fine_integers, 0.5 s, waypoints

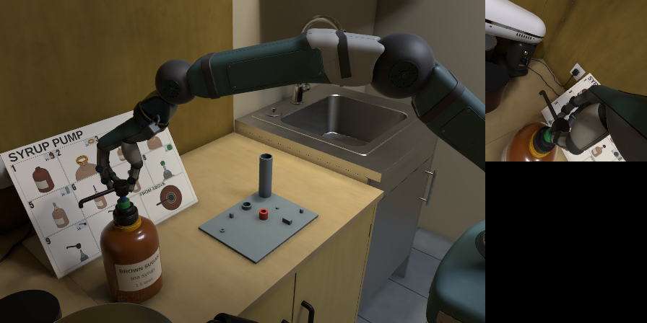R 658 425 1063, -2 10 -99, 89 45 2, 20, tips 18 27 124, 24 63 125, 3 61 124. Camera -4 781 1500, 61 -64 -48, -72 -69 0
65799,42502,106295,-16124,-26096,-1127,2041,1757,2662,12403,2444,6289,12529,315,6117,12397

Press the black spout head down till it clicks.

65867,42449,106353,-16137,-26055,-901,475,2069,6831,10407,2031,4108,11669,502,4326,11518
